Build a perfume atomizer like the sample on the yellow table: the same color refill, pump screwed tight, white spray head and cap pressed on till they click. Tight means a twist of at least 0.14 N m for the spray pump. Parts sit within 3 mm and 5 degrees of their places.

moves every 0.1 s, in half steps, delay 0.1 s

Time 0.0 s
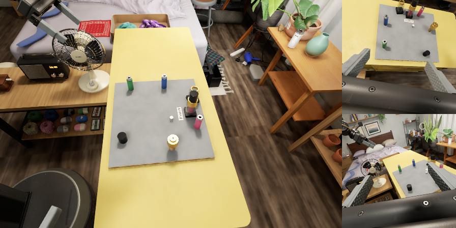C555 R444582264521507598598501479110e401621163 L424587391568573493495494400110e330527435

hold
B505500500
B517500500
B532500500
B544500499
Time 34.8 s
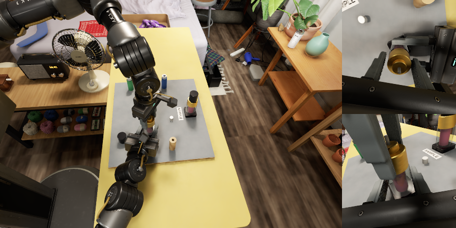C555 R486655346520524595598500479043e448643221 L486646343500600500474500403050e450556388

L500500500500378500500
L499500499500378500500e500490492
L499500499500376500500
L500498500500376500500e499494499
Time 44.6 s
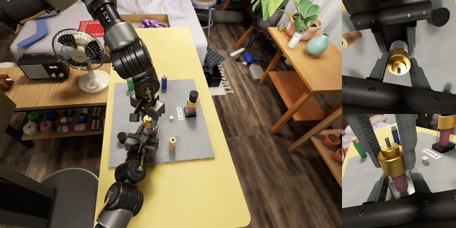C555 R486655346520524595598500479043e448643222 L485647342499600500431500573041e449544381

L500500500501552499500
L500500500500516500500
hold
hold
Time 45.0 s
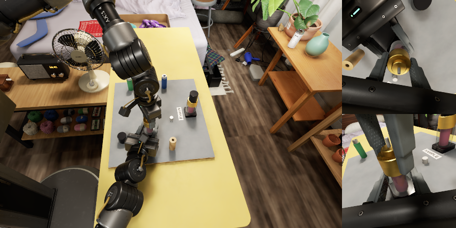C555 R486655346520524595598500479043e448643221 L485647342500600500450500587041e449543380

L500498500500500500514
L500498500500500500509
hold
hold
L500500500499492499500
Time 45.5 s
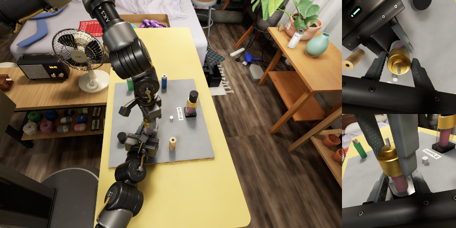C555 R486655346520524595598500479043e448643221 L485647342500600500450500587050e449542380

L500500500499452499500
L500500500500406500500
L500500500500380500500
L500502500500374500500
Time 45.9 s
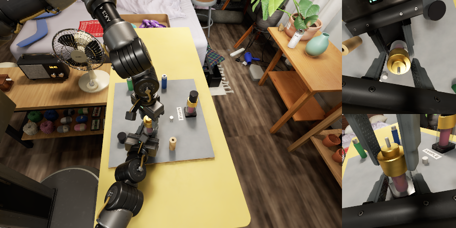C555 R486655346520524595598500479043e448643221 L486647343500600500413500549050e449546383

L500500500500374500500
L500500500500374500500
L500500500500374500500
L500500500500372500500
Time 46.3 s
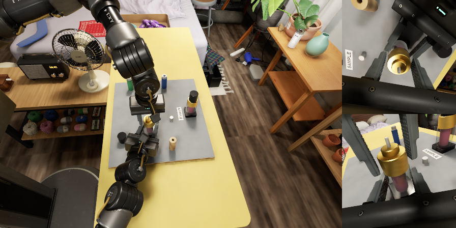C555 R486655346520524595598500479043e448643221 L486647343500600500407500464050e450552386

L499500499500374500500e504520507
L500500500500374500500
L500500500500374500500e501512504
L500500500500374500500e500502500
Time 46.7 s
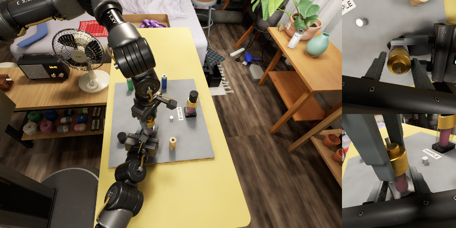C555 R486655346520524595598500479043e448643222 L486647343500600500468500405050e451556388

L499500499500372500500e500498497
L499500499500374500500e500496497
L500500500500374500500
L500500500500374500500e500500500
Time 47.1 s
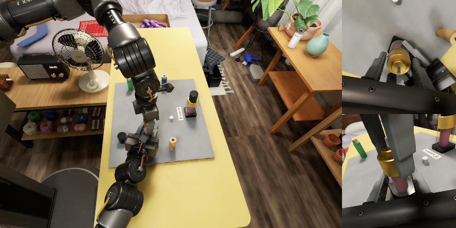C555 R486655346520524595598500479043e448643222 L486647342500600500552500415050e451556388

L499500501500372500500
L500500500500374500500e500496497
L500500500500376500500
L500500500500374500500e499490496
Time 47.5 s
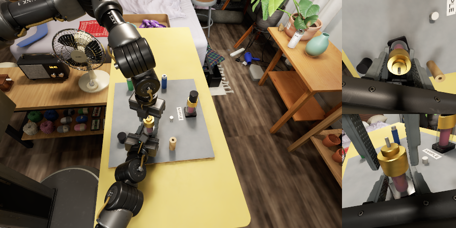C555 R486655346520524595598500479043e448643221 L486647343500600500599500486050e451556388

L500500500500374500500
L500498500500382500460e500500500
L500500500500422500460
L500500500500468500460
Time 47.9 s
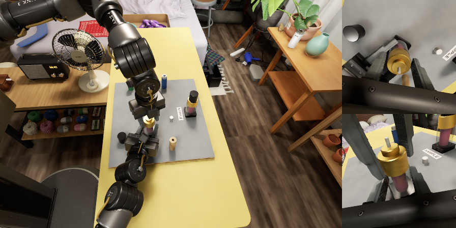C555 R486655346520524595598500479043e448643221 L486647343500600500582500558041e451556388

L500500500500492500460
L500500500500508500490
L500500500500548500490e497486497
L500500500500592500490
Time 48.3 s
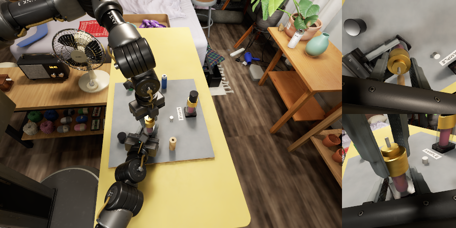C555 R486655346520524595598500479043e448643221 L485647343500600500586500551040e451555388

L500500500500618500500
L500500500500622500500e496474487
L500500500500624500500
L500500500500624500500
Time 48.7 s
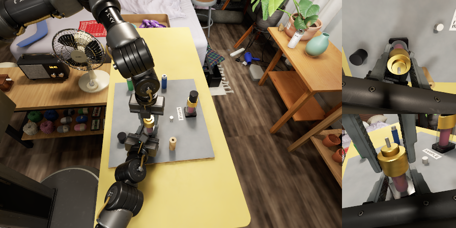C555 R486655346520524595598500479043e448643221 L486647343500600500595500470040e450550386

L500500500500624500500e497474481
L500500500501624499500
L500500500501624499500e498484489
L500500500501622499500
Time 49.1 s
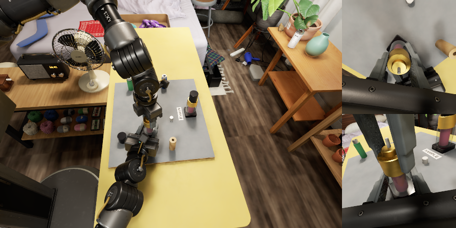C555 R486655346520523595598500479043e448643221 L486647342500600500539500408040e449546383

L500500500501624501500e501500499
L500500500501624501500
L500500500500624500500e501506501
L499500501500624500500
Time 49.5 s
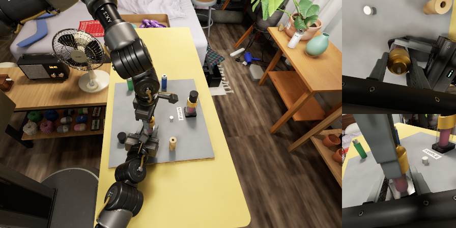C555 R486655346520523595598500479043e448643222 L486647342500600500456500410040e449546382

L499500501500624500500e500504503
L500500500501624499500
L500500500501624499500e501504501
L500500500501624499500
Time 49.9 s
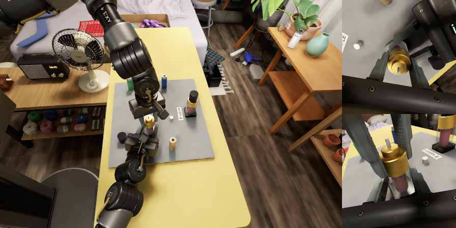C555 R486655346521523595598500479043e448643221 L485647342500600500403500475040e449545382

L500500500500624500500e501502501
L500500500500618500500
L500500500500578500500
L499500499500536500500
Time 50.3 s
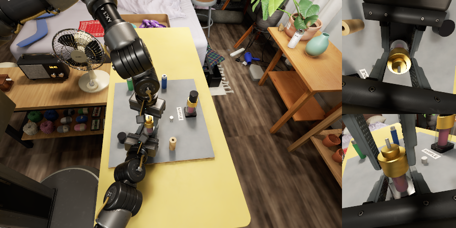C555 R486655346522524595597500477043e448643221 L486647342500600500411500545042e449545382

hold
hold
R497500500500496500517 L499500501500502500514
hold
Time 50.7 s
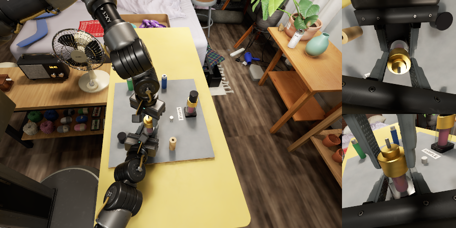C555 R486655346522524595598500478043e448643221 L486647342500600500412500548045e449545382

hold
hold
L500496500500500500506
L503472500
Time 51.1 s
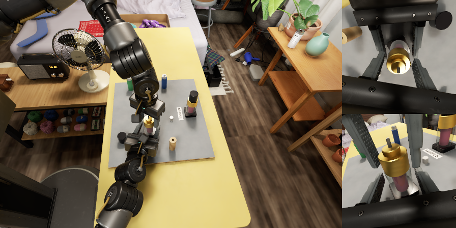C555 R486655346520524595598500479060e448643221 L485647343500600500413500549061e449544382

R499498496500500500509 L505446503499492496500
R489490472499502501500 L519428515495472486500
R476482446496502501504 L532426530491450475490
R450480429487504504500 L542440538483436469500
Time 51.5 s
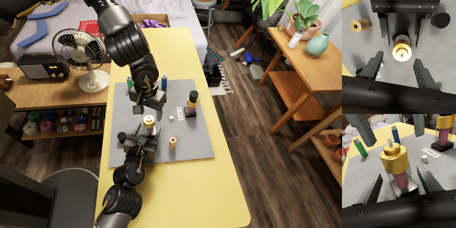C555 R484653340521525594598500478074e447643216 L489634346509600498406509532059e444537388

R425482425478506506495 L547458541478430469484
R403486434468510510500 L550476541469430471500
R396490453458512513491 L547488538463432474493
R417492485454514514500 L542502535457434476500
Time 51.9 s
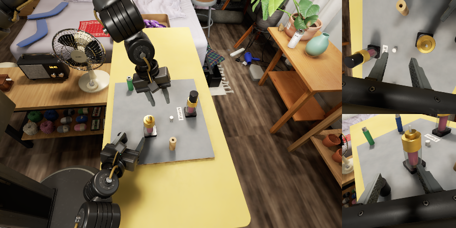C555 R466650327524545586596501472065e449638206 L499628353532594489406530481035e438540404

R448490517455514513500 L536516532452438479496
R477492534460512512500 L533538524447442483500
R492492536468510510500e576378627 L527558519443444487500
R500496521478508506500 L519576510444450491500e472606565
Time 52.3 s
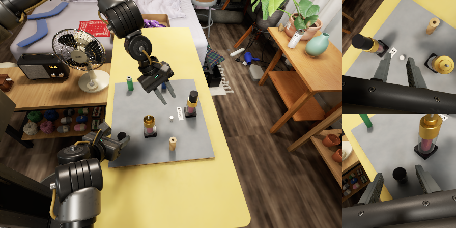C555 R459649332526567569593501464065e467617228 L506635359550583475428524435031e433556420

R501498507490504504503 L510584502449460494500e475604550
L503578497459470496500e478590536
L502564496469480498500
R500498500500498500495 L500536497480490499500
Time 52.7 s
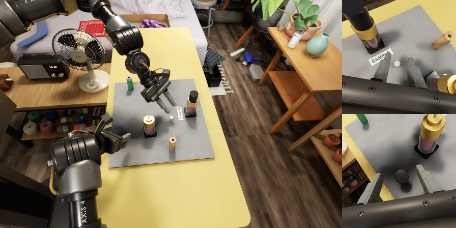C555 R460648333527570566592501462068e469612233 L507650359559572464446503416031e429574428

hold
hold
hold
L500500497
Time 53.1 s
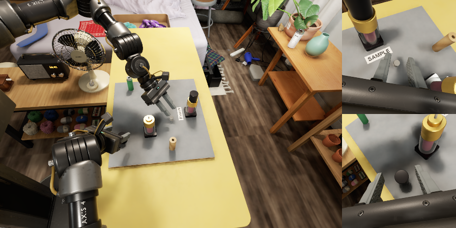C555 R459648333526571566593501463063e469612233 L507652359560571463447500415031e428576428

hold
hold
hold
hold
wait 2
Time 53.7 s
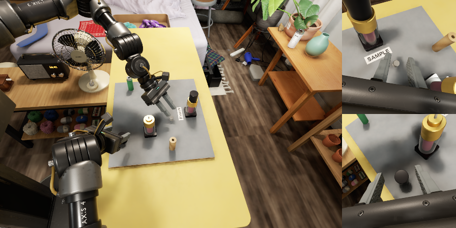C555 R459648333526571566593501463063e469612233 L507652359560571462447500415031e428576428

L500500497
hold
hold
hold
L503522500500498500497
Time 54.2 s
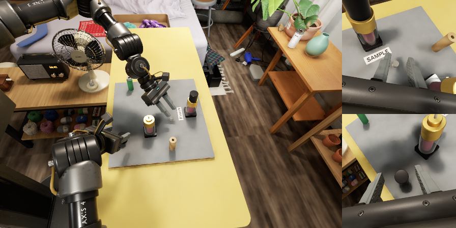C555 R459648333526571566593501463063e469612233 L507652358560571462447500415031e428576428

L506544500500498500495
L507556499500500500505
L509546498500500500500
L503528497
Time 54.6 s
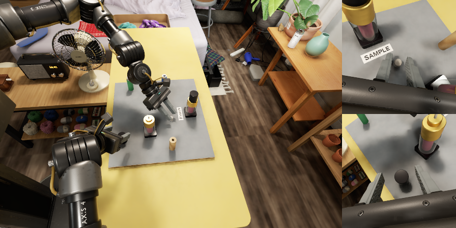C555 R460648333526571566593501463063e469612233 L509661358560571463447500415026e430583426

hold
hold
hold
hold
hold
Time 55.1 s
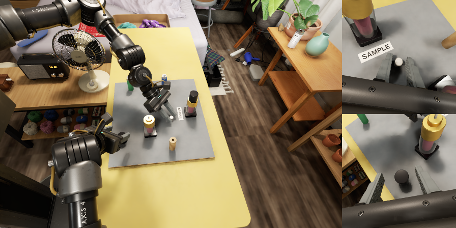C555 R459648333526571566593501463063e469612233 L509663358560571463447500415026e430584426

hold
L500500500500500500473
hold
hold
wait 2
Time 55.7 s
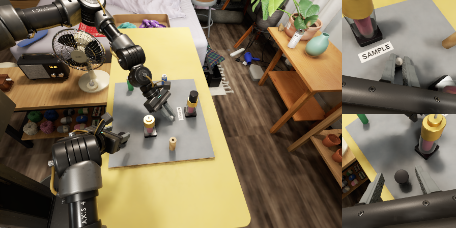C555 R459648333526571566593501463063e469612233 L509663358560571463447500415015e430584426

hold
L500484500
L500456500
L496426496
L488404489e491434508
